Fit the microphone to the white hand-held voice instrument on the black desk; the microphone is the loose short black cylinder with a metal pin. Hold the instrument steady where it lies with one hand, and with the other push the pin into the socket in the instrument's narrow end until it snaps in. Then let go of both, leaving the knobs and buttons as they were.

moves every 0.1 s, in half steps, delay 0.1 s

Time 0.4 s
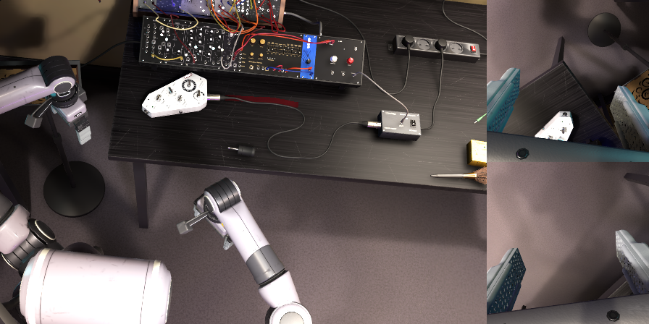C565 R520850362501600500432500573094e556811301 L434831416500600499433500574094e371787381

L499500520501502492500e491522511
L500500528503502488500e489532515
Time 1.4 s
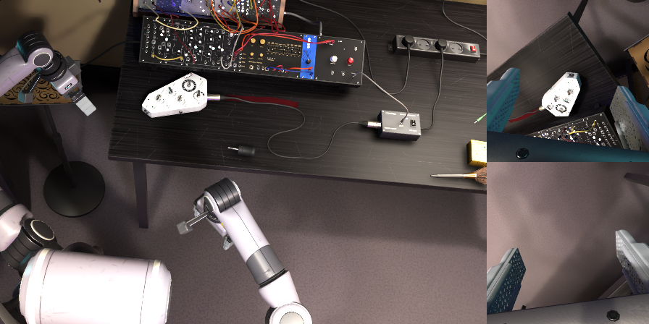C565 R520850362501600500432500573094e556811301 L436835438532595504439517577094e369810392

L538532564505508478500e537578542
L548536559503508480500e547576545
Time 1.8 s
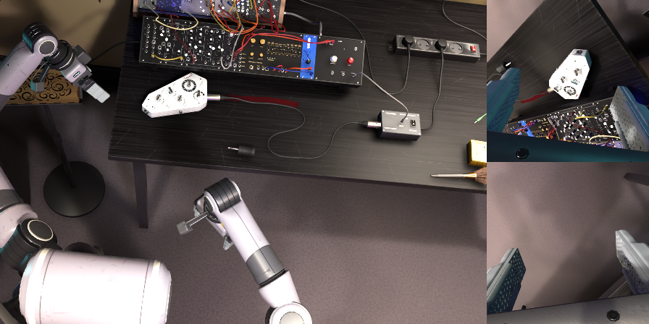C565 R520850362501600500432500573094e556811301 L445843451547588503448525581094e377827400

L587540542503516486500
L598536534505516488500
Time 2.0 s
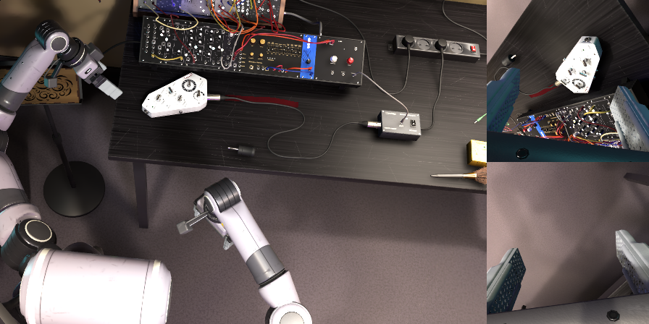C565 R520850362501600500432500573094e556811301 L454847456552585500454528584094e385834405

L610528523505518492500
L617522512506520494500e604526525
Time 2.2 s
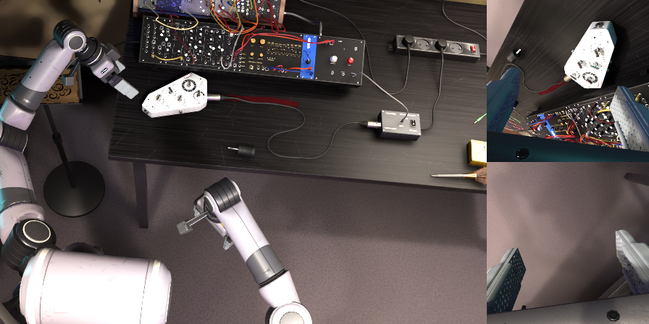C565 R520850362501600500432500573094e556811301 L465851459556583498461528588094e394839409

L624516502508524495500e609518519
L626510492510524497500e609508513
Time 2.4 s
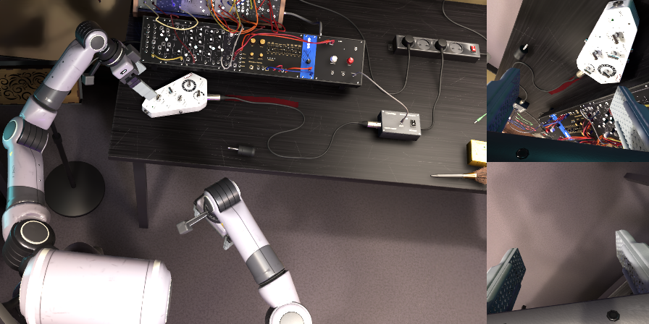C565 R520850362501600500432500573094e556811301 L478853460557582495469527591094e405842412

L623500482510524501500e607496505
L619494474512524501500e602490499
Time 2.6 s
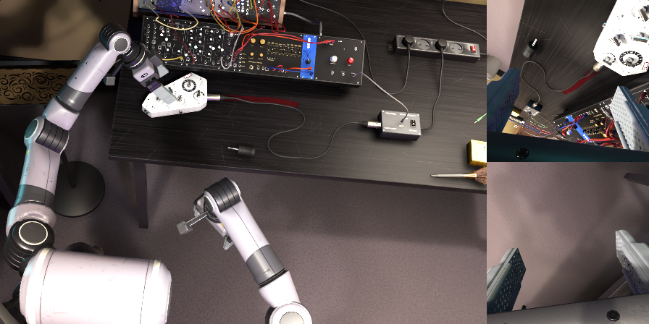C565 R520850362501600500432500573094e556811301 L492854458557582492478524595094e418843413

L612488469514524503500
L606484463514522503500
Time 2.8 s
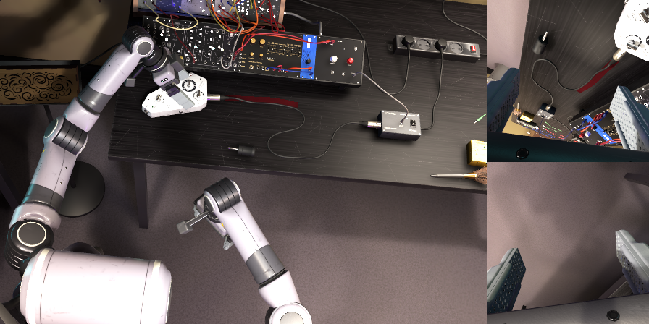C565 R520850362501600500432500573094e556811301 L505853455555583491487520597094e429841413

L596482460514522505500
L584482460514520505500e575474483
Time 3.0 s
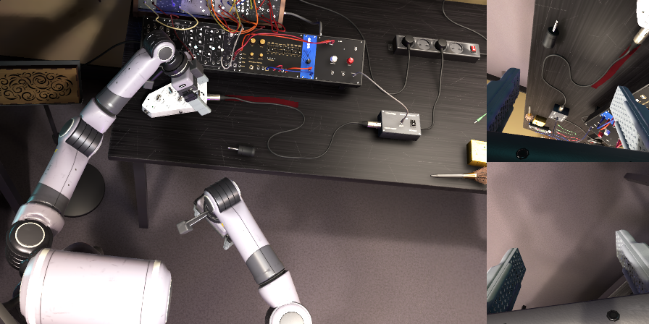C565 R520850362501600500432500573094e556811301 L516851450553584490495514599094e438838412

L572480461514518505500e567476482
L562480464512516505500e555478478
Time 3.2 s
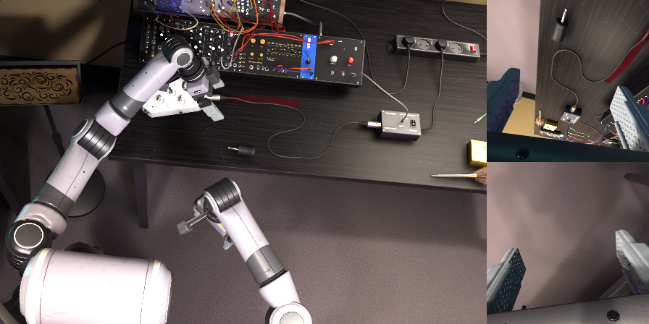C565 R520850362501600500432500573094e556811301 L524849446551586491502509600094e446835410

L550482469510514503500
L540486473508510503500
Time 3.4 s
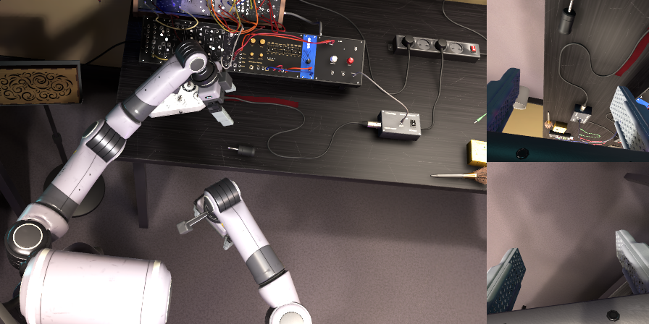C565 R520850362501600500432500573094e556811301 L530847442548587492508505600094e453833407

L529490480508508503500
L519492487
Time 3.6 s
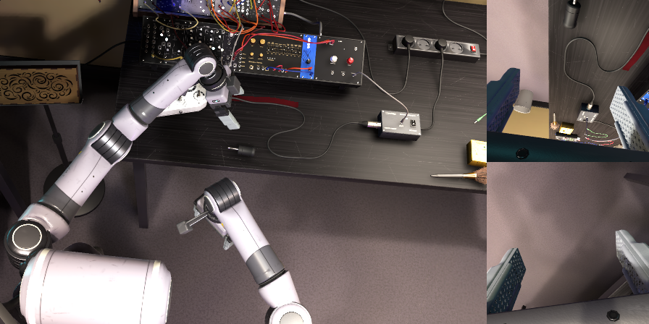C565 R520850362501600500432500573094e556811301 L534846439547588493512502599094e456831406

L508498493502502500500
L502500498
